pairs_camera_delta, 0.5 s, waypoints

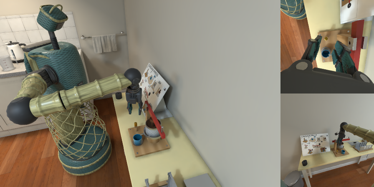R -29 93 928, 4 75 66, 99 6 -12, 44. Camera 767, -4 -85 -53

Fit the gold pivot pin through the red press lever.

position x=-1 y=+93 z=+70 rotation rx=-8.6 ry=+6.1 rz=+4.0
